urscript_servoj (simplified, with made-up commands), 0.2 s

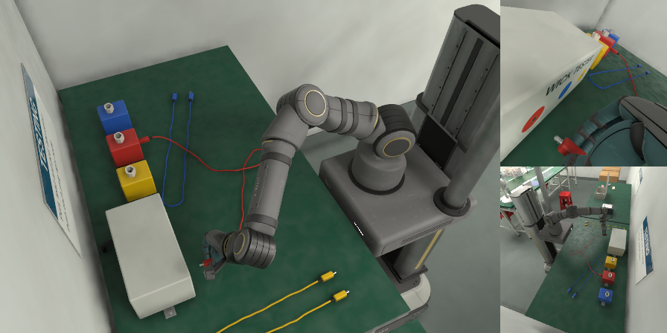R joints -163 -58 -118 84 -86 93 151, 557 73 45, 26 0 -97, 2 -100 0, 9, tips 13 28 104, 18 49 105, 4 49 105. Torso joints 462. Base. Camera 651 544 940, -25 -59 -77, -92 40 -1
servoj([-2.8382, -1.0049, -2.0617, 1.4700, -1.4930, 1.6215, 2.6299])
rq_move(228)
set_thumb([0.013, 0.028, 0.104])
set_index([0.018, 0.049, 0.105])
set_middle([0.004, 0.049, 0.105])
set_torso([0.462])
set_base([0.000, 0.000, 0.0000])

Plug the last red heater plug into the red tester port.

servoj([-2.8370, -1.0039, -2.0614, 1.4713, -1.4930, 1.6203, 2.6299])
rq_move(255)
set_thumb([0.014, 0.037, 0.101])
set_index([0.017, 0.043, 0.103])
set_middle([0.004, 0.044, 0.103])
set_base([0.000, 0.000, 0.0003])
